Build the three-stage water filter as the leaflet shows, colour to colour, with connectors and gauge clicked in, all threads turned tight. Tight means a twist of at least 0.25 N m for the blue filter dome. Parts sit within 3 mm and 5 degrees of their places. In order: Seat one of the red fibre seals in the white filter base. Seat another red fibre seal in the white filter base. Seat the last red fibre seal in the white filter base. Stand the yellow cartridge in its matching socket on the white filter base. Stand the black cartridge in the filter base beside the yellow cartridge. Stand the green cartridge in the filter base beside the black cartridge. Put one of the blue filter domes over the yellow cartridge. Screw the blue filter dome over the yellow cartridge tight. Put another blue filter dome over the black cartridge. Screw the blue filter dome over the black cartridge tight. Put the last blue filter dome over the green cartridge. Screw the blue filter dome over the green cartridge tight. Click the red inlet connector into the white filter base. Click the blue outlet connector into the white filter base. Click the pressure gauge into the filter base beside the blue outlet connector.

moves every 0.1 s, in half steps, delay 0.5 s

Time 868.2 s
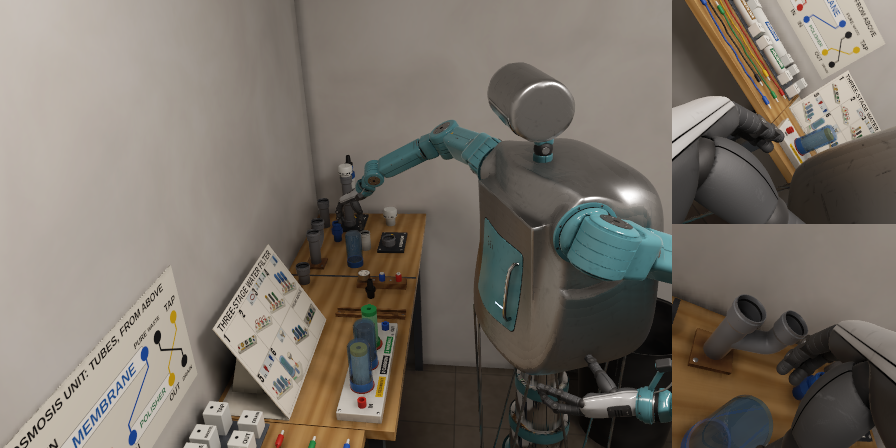C525 R495711701499600500425500567074t515502624i524591625m506591625e573631658 L597699474462497592587466535096t515512623i521394624m504394625e670655488

R502516501t501505500e505526497
R504538501t500502500i500499500m500499500e500536494
R502554501i500499500m500499500
R501560498
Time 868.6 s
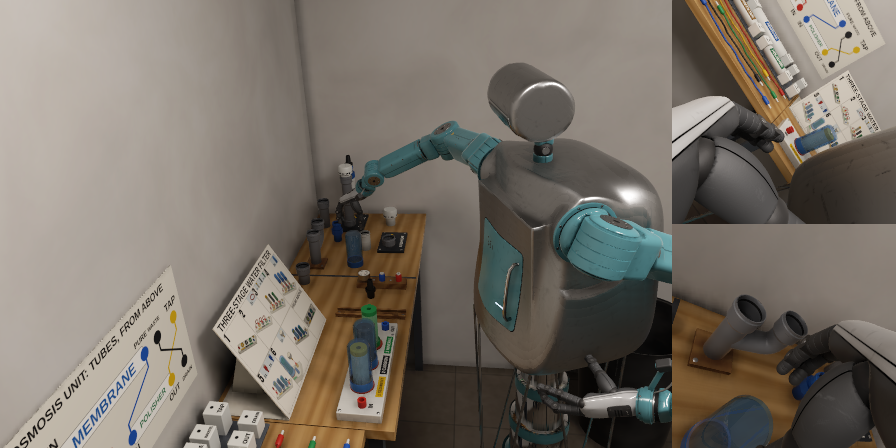C525 R495711701499600500425499567074t515502624i524591625m506591625e574632658 L597699474462497592587466535096t515512623i521394624m504394625e670655488

R499552498
R501538498
R500520500
hold
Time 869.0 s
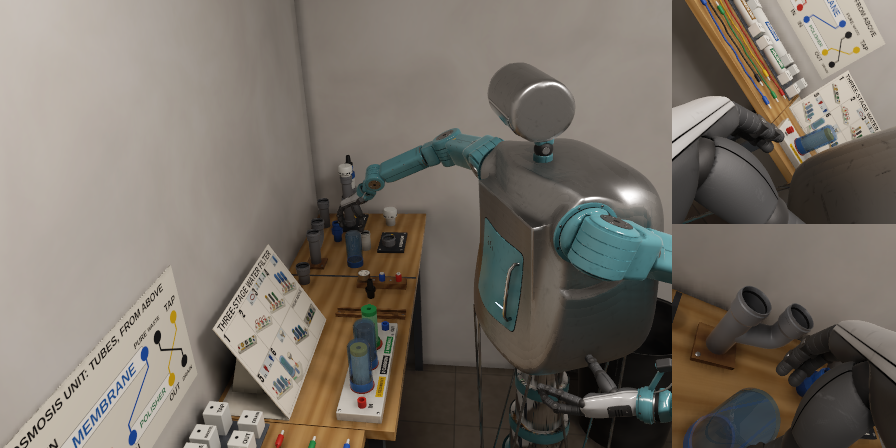C525 R496718701500600500425500567069t515505624i524590625m506590625e575640657 L597699474462497592587466535096t515512623i521394624m504394625e670655488

hold
hold
Rt500506500i500495500m500496500
Rt500511500i500490500m500490500
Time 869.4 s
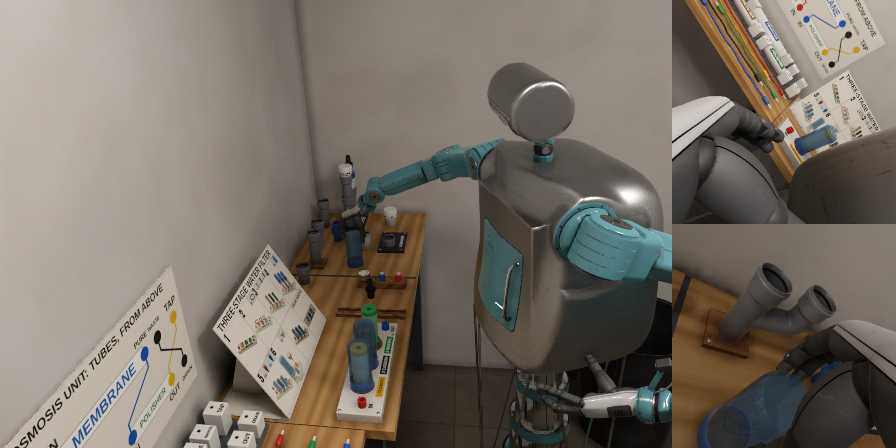C525 R496726700500600500425500567069t515505624i524589625m506589625e573649654 L597699474462497592587466535096t515512623i521394624m504394625e670655488

Rt500513500i500488500m500488500
Rt500505500i500493500m500492500
Rt500504500i500501500m500501500
Rt501515499i499496500m500498499
Rt502526496i499491499m500493498
Ri499489499m500490498
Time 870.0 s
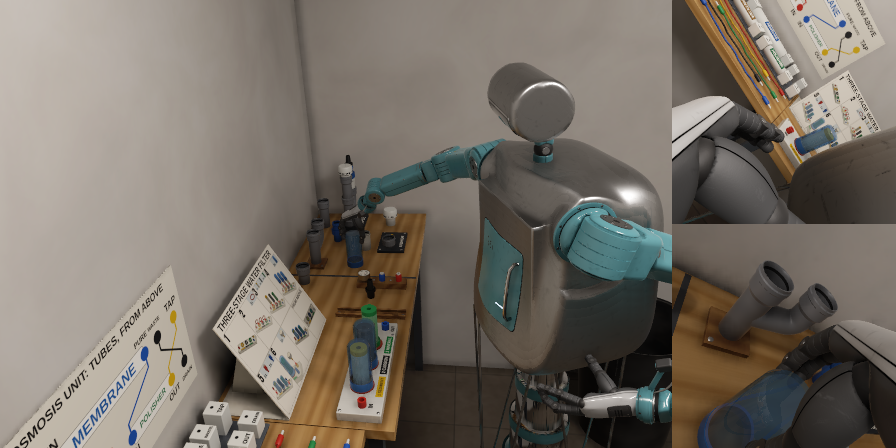C525 R496726700499600500425499567054t515512624i524581625m506581625e573649654 L597699474462497592587466535096t515512623i521394624m504394625e670655488

Rt502526495i499484498m500486497
Rm500485497e490484506
Re488472507
Rt502526494e486470506
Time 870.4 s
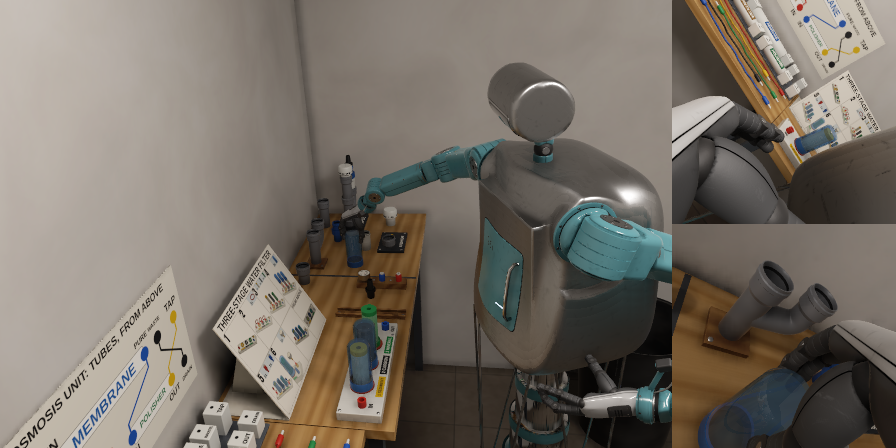C525 R496726700499600500425499567052t515515624i524582626m506582625e573649654 L597699474462497592587466535096t515512623i521394624m504394625e670655488

Re486474505
Re489482503
Re487482503
hold
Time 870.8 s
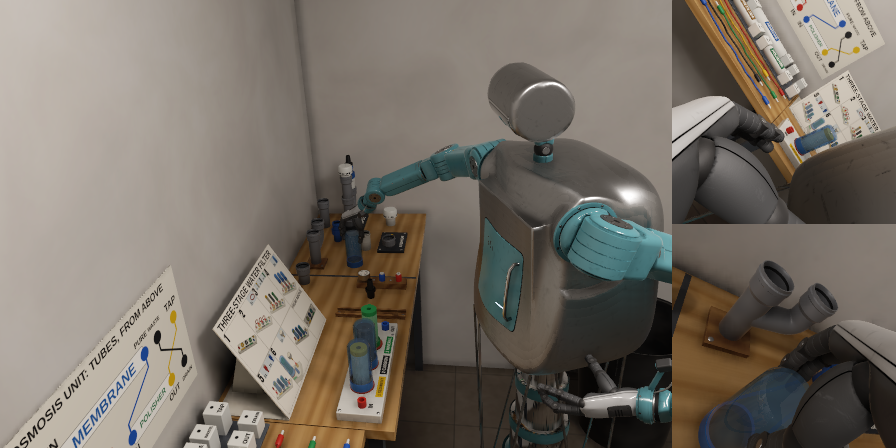C525 R496726701500600500425499567051t515515625i524581626m506581625e572646655 L597699474462497592587466535096t515512623i521394624m504394625e670655488

Re489486501
hold
Re492488500
hold
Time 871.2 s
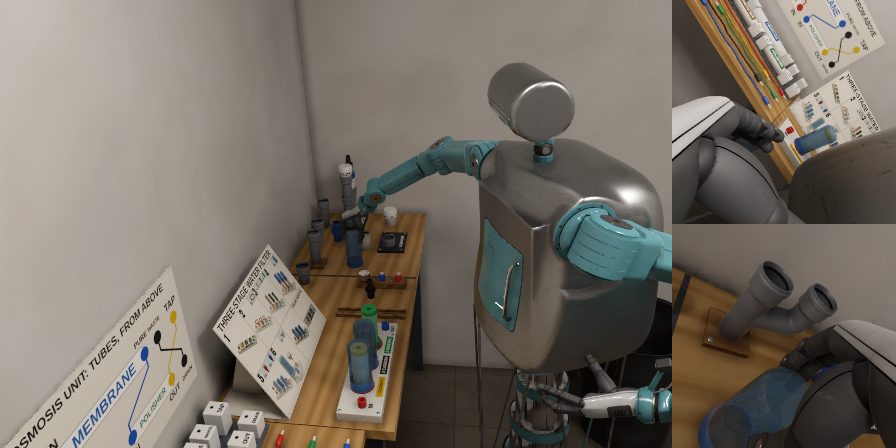C525 R496727701499600500425499567051t515515624i524581626m506581625e570642656 L597699474462497592587466535096t515512623i521394624m504394625e670655488

Re490488499
hold
Re490488499
hold
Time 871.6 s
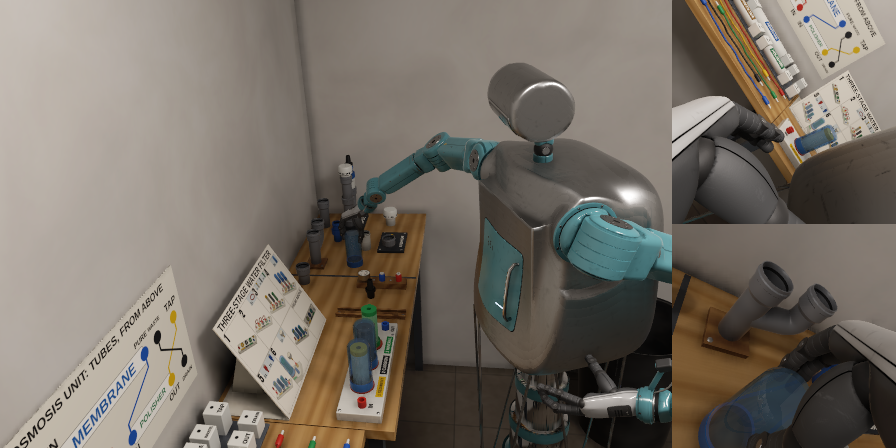C525 R496726701499600500425499567051t515515624i524581626m506581625e568639656 L597699474462497592587466535096t515512623i521394624m504394625e670655488

R501484498
R503462497
R501446488500498500500
R501446475500492500500
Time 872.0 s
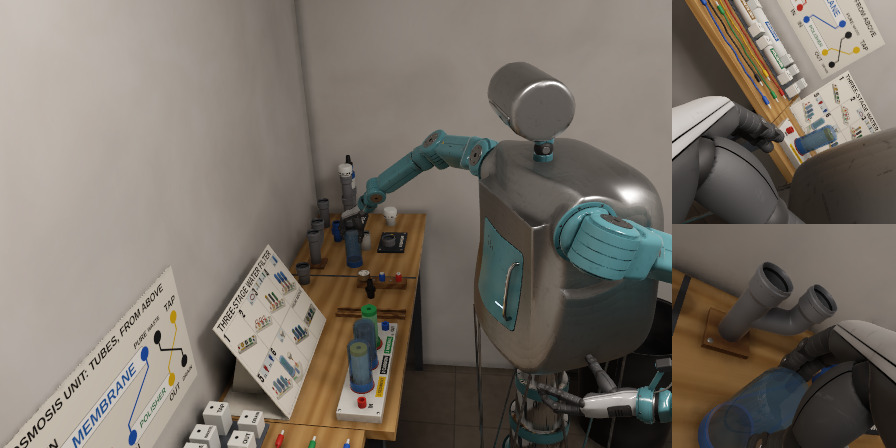C525 R496726701499600500425499567051t515515624i524581626m506580625e566637656 L597699474462497592587466535096t515512623i521394624m504394625e670655488

R500460471498480499500
R501474473499466498500
R503474466500452500500
R504464449500444500500
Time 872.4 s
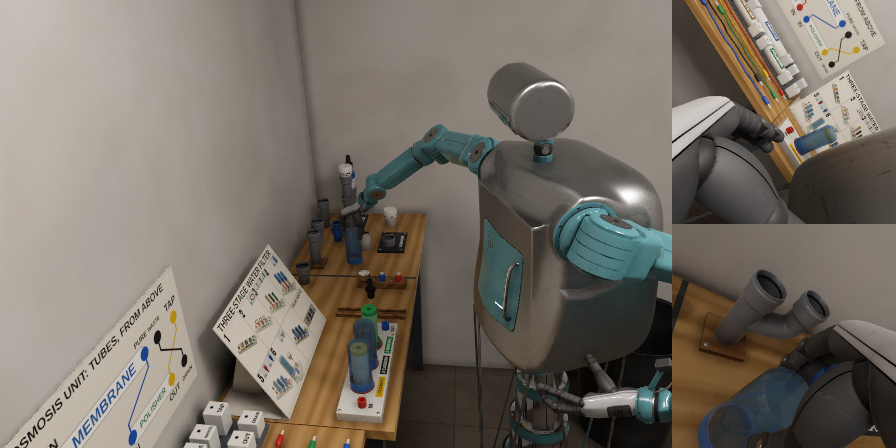C525 R496720700499600500425499566051t515515624i524581626m506580625e568631657 L597699474462497592587466535096t515512623i521394624m504394625e670655488

R504456439500440500500
R502454432500438500500
R502454432500436500500
R502454432498436499500
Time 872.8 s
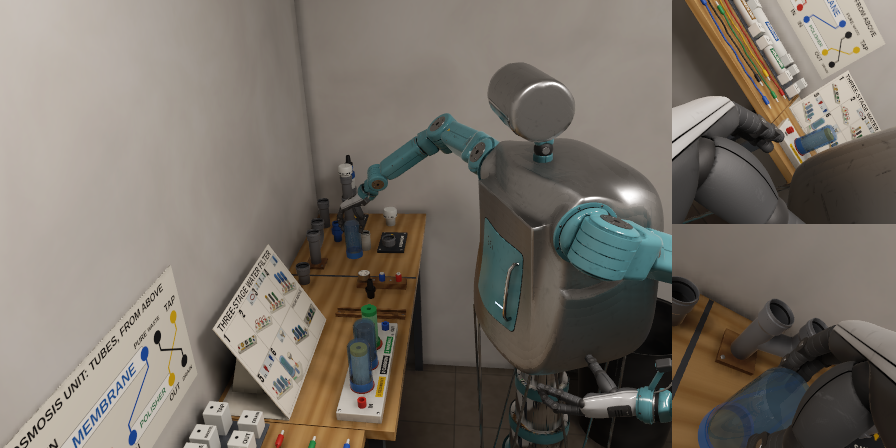C525 R496713693500600500412500547051t515515624i524581626m506580625e573624659 L597699474462497592587466535096t515512623i521394624m504394625e670655488

R504454433498436499500
R504454433500436500500
R503454430500434500500
R504454433498436499500
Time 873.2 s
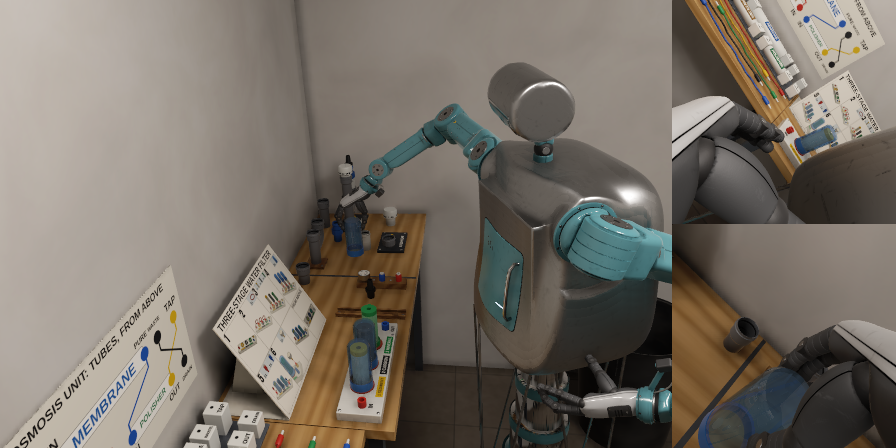C525 R497704680500600501400500505051t515515624i524581626m506580625e579619659 L597699474462497592587466535096t515512623i521394624m504394625e670655488

R504454433498436499500
R504454433501436498500
R503456435501436498500
R503460437498436499500
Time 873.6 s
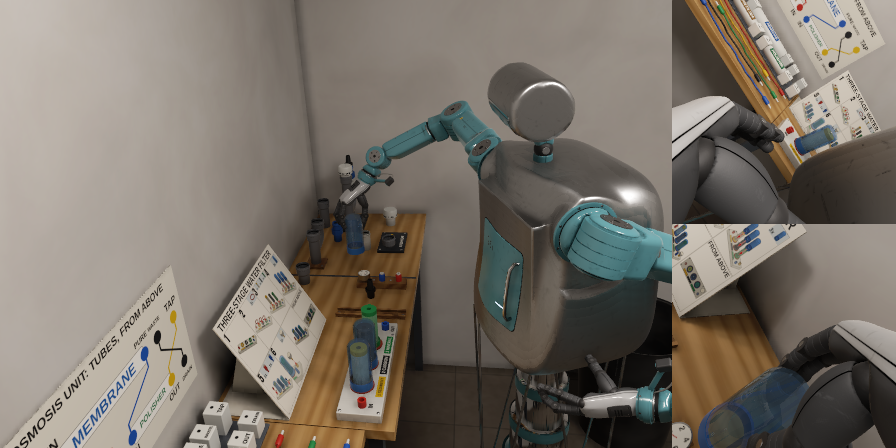C525 R498694666500600501409500460051t515515624i524581626m506580625e582618660 L597699474462497592587466535096t515512623i521394624m504394625e670655488

R503466437498438499500
R503472437501438498500
R503478435501438498500
R502484434500438500500
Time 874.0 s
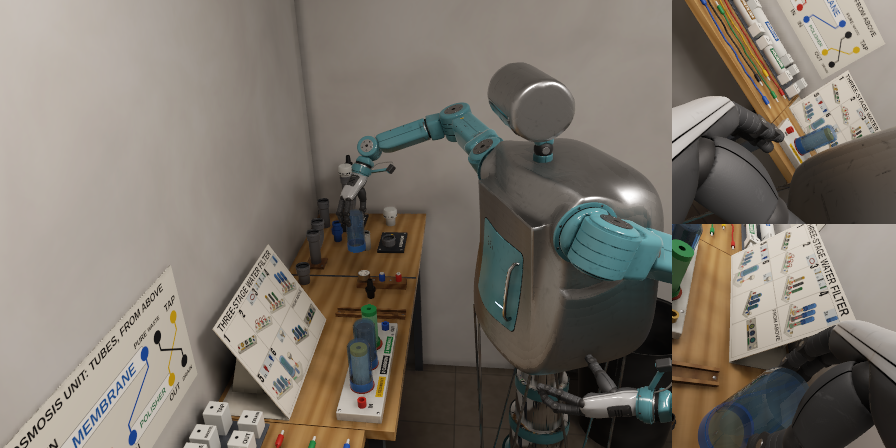C525 R499684651500600500437500423051t515515624i524581626m506580625e579619659 L597699474462497592587466535096t515512623i521394624m504394625e670655488

R502490432500438500500
R504496431500436500500
R504504431499436498500e443518480
R503508430499438498500
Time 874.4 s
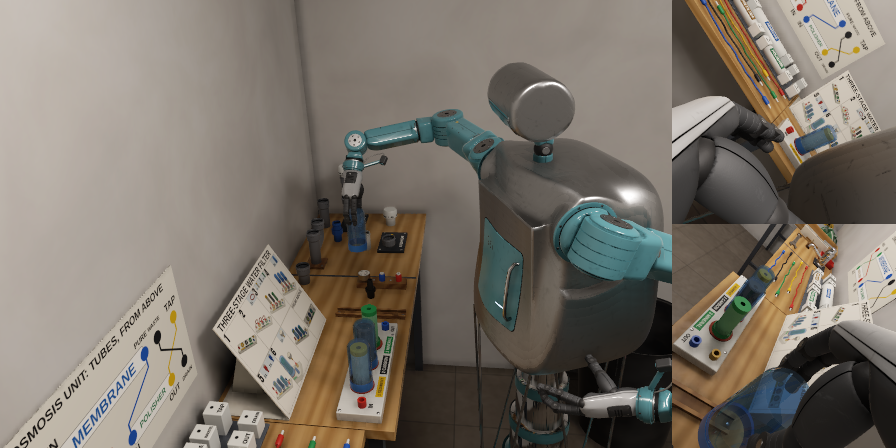C525 R500678638500600500478500402051t515515624i524581626m506580625e571623658 L597699474462497592587466535096t515512623i521394624m504394625e670655488

R502510432500438500500
R504514433500438500500
R504514433500438500500
R504514433500438500500
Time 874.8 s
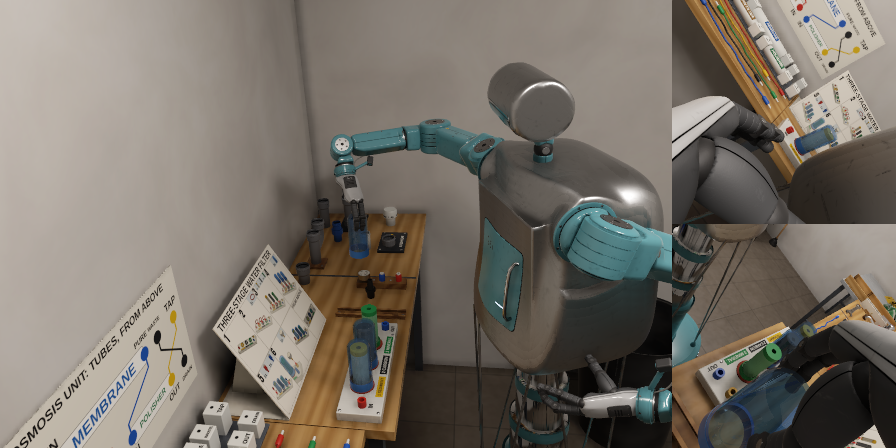C525 R500677624500600500525500403051t515515624i524581626m506580625e560627655 L597699474462497592587466535096t515512623i521394624m504394625e670655488

R503512435500438500500
R503512435500438500500
R504514433500438500500e441512449
R504514433500438500500e442498447
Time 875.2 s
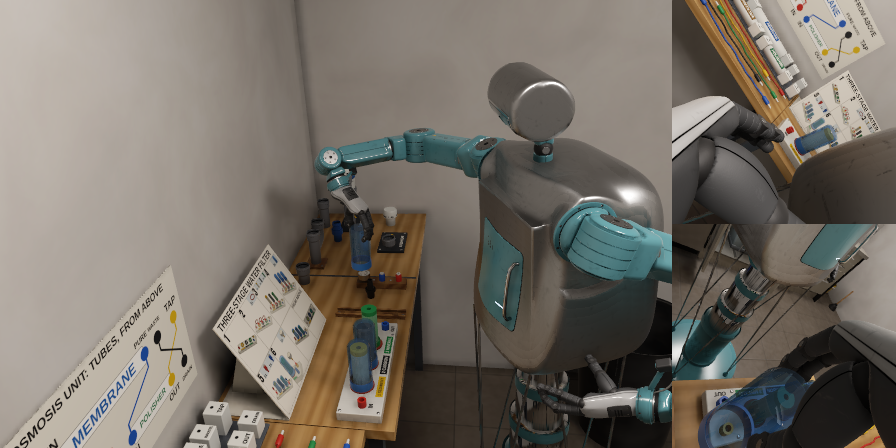C525 R501680609500600500565500424051t515515624i524581626m506580625e548632648 L597699474462497592587466535096t515512623i521394624m504394625e670655488

R504512433500438500500e444484445
R503512435500438500500e446474442
R503512437500440500500e449468438
R504510441500444500500e456472440
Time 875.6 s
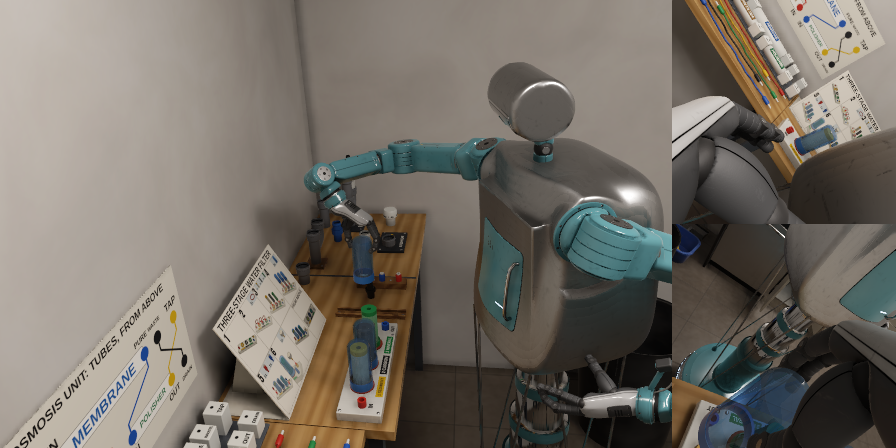C525 R502683595500600500592500461051t515515624i524581626m506580625e536636639 L597699474462497592587466535096t515512623i521394624m504394625e670655488

R503508453500456500500e465476447
R503506468500470500500e476478460
R501502482498484499500e487484478
R500500492498494499500
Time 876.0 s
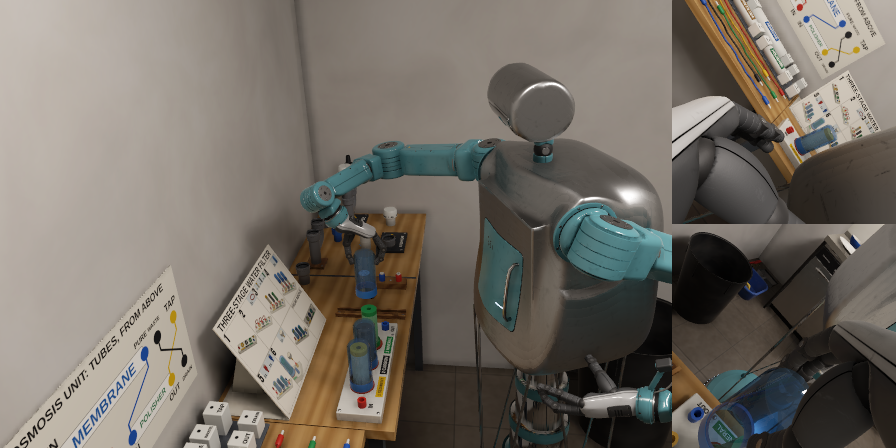C525 R503686581500600500600500506051t515515624i524581626m506580625e524631627 L597699474462497592587466535096t515512623i521394624m504394625e670655488

R500500500
hold
hold
R500510500502498501500e497496495
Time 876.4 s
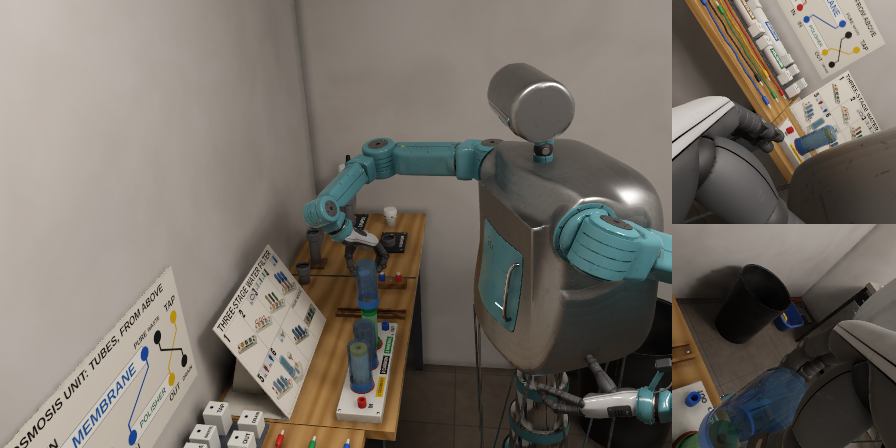C525 R503687574500600501596500529051t515515624i524581626m506580625e520627619 L597699474462497592587466535096t515512623i521394624m504394625e670655488

R498524499502494501500e493494488
R499538498502486501500e492500483
R500546500500474500500
R500558500500462500500
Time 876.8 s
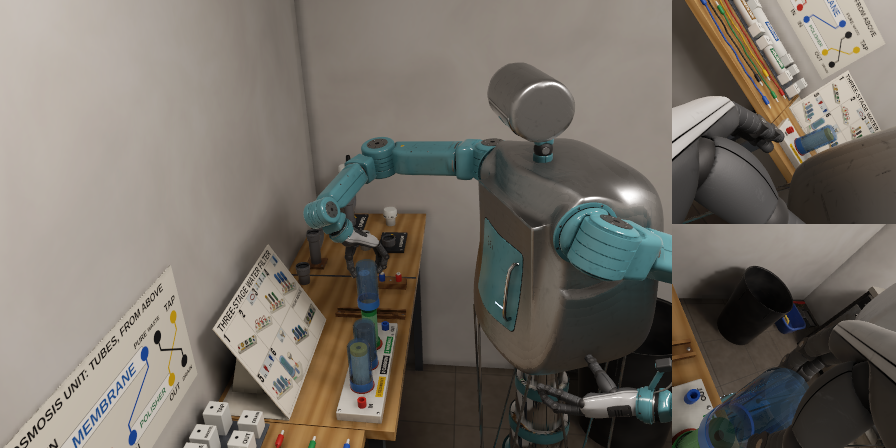C525 R503687573500600500595500531051t515515624i524581626m506580625e519626618 L597699474462497592587466535096t515512623i521394624m504394625e670655488

R502574501500454500500
R500576500499452502500
R500568500499456502500
R500550500500468500500e495516480
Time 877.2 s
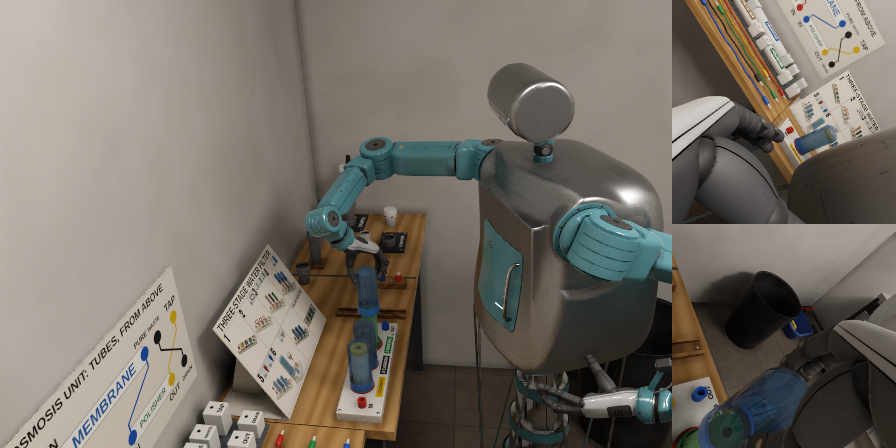C525 R503695573500600501591500541051t515515624i524581626m506580625e518627615 L597699474462497592587466535096t515512623i521394624m504394625e670655488

R502536501500482500500
R500526500499492502500
R500524500
R500516500
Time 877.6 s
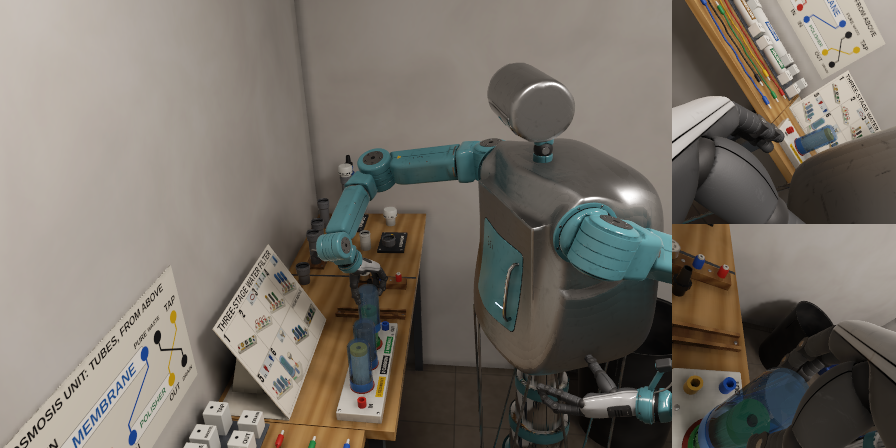C525 R503708573500600501575500566051t515515624i524581626m506580625e517633611 L597699474462497592587466535096t515512623i521394624m504394625e670655488

R500506500
Rt502528494m500489498
hold
hold
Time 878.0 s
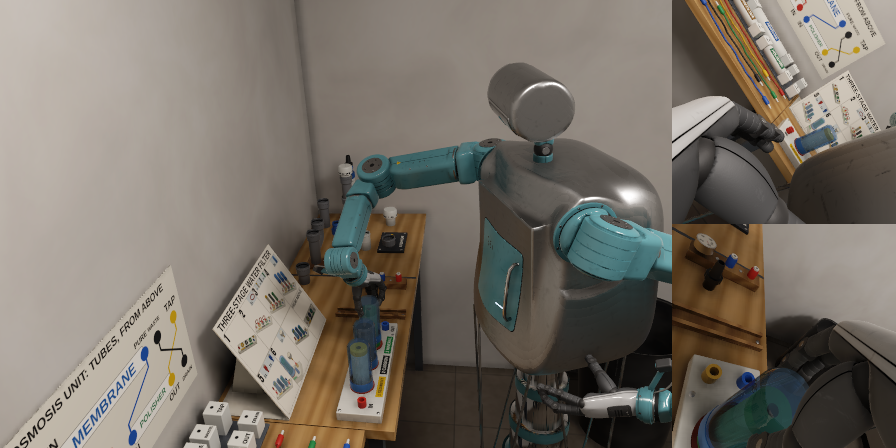C525 R503716573499600501567500575051t515515624i524581626m506580625e516636608 L597699474462497592587466535096t515512623i521394624m504394625e670655488

R499500502500522500500t502526495i498487498
R499500502500552500500
R499500502500578500500t503525495m500489498
R500500500500596500500m500490498e512506530
R500500500500606500500i499488498
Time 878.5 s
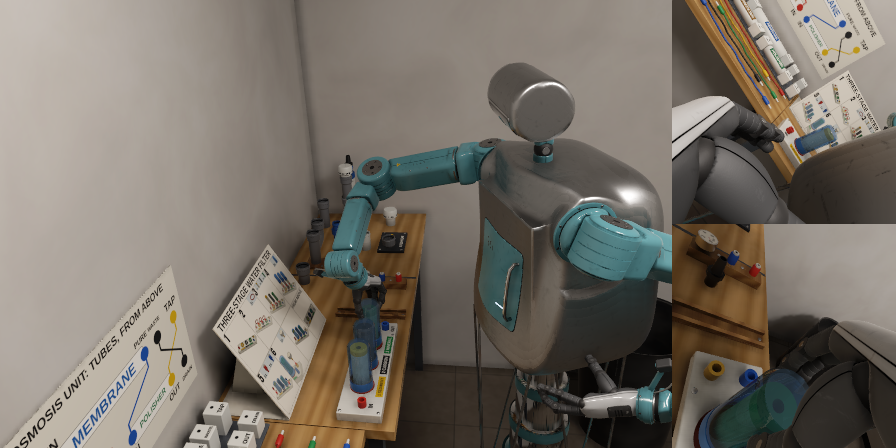C525 R503717573499600501567500575051t515514624i524580626m506580625e516637607 L597699474462497592587466535096t515512623i521394624m504394625e670655488

R498500501500608500500
R498500501499606502500t502524495
R498500501499606502500e539500569
R498500501498606501500
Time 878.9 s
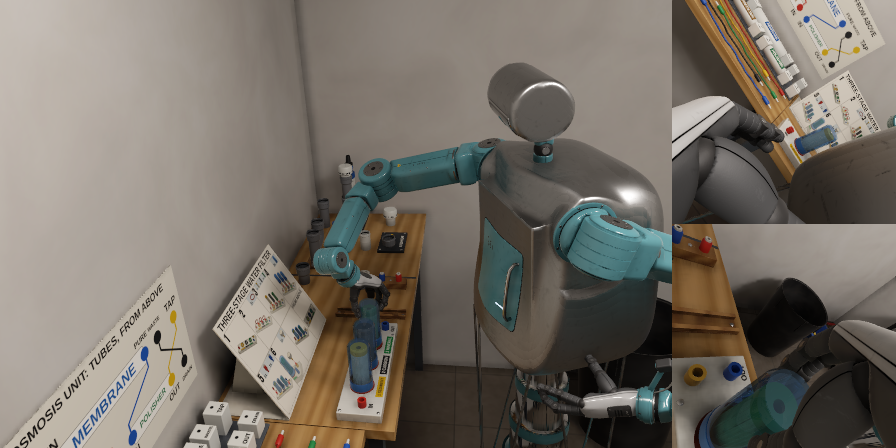C525 R503718573500600501595500532051t515514624i523580625m506580625e518639611 L597699474462497592587466535096t515512623i521394624m504394625e670655488

R498500501498606499500
R498500501500606500500e559488572
R498500501499606502500
R498500501499602502500
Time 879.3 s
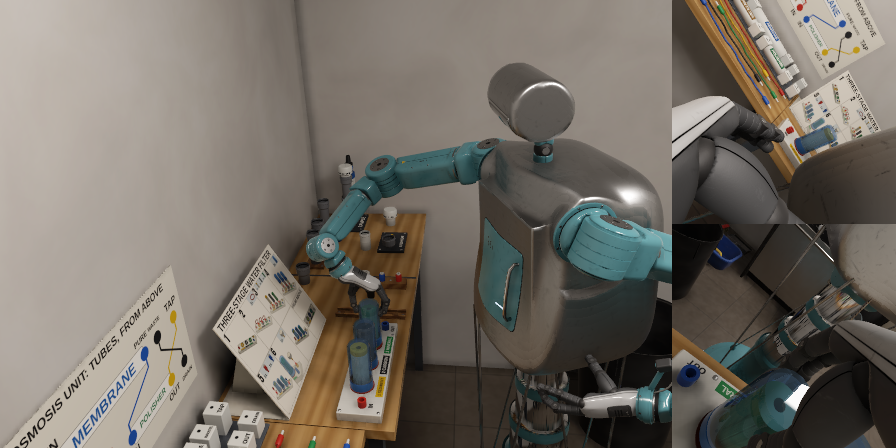C525 R503718573501600502590500456051t515515624i524581625m507581625e524641624 L597699474462497592587466535096t515512623i521394624m504394625e670655488

R498502501499596502500e551478547
R498502501499586502500
R498500501499574502500
R498500501500564500500
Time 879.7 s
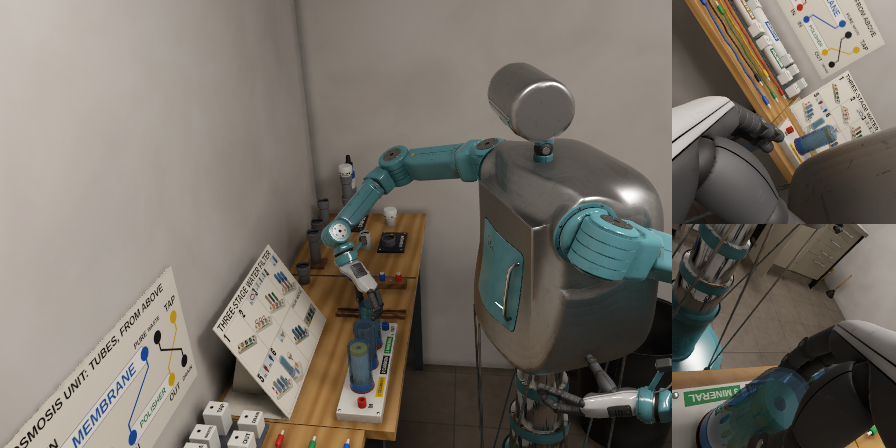C525 R503718574502600501534500406051t515515624i524581625m507581625e536639639 L598699474462497592587466535096t515512623i521394624m504394625e670655488

R498500499500558500500e527510516
R500500500500560500500
R500500500501564502500e534540511
R498500499500568500500e530548504
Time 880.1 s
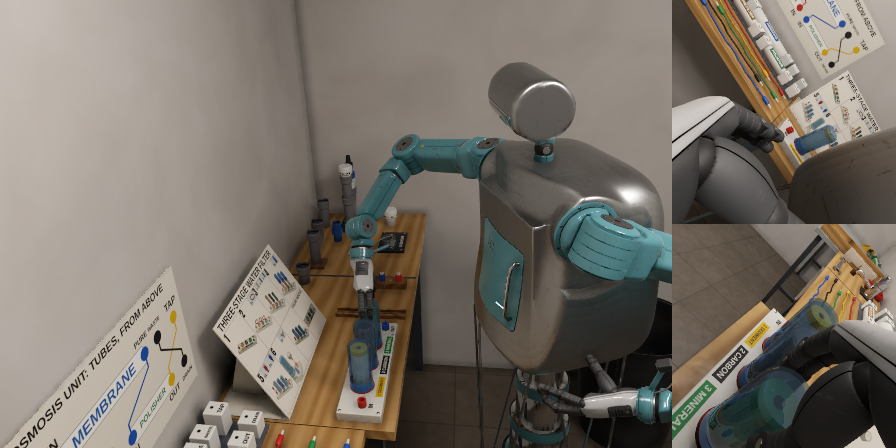C525 R503718574501600500472500404051t516515624i524581625m507581625e545635646 L598699474462497592587466535096t515512623i521394624m504394625e670655488

R498502501500580500500
R498502501500594500500e505558483
R498500501499604502500
R498500501499608502500
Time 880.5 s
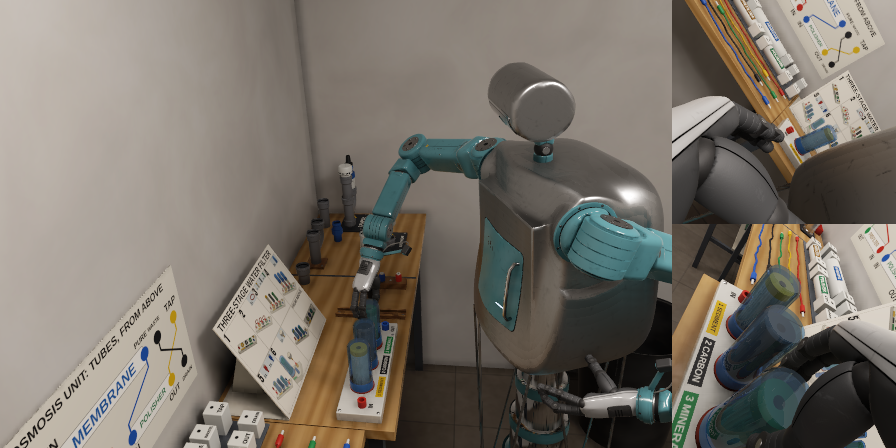C525 R503718574501600499433500425051t516515624i524581625m507580625e551639649 L597699474462497592587466535096t515512623i521394624m504394625e670655488

R498500501502600501500
R498500501502586501500e465560439
R498500501502560501500
hold
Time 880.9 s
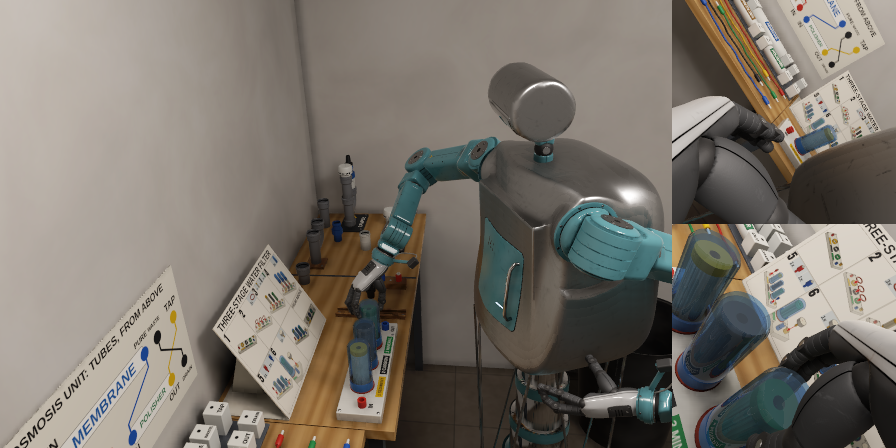C525 R503718574501600498402500481051t516514624i524581625m507580625e553651646 L598699474462497592587466535096t515512623i521394624m504394625e670655488

R497500503501506498500
hold
hold
Rt500523496i499489499m499491498
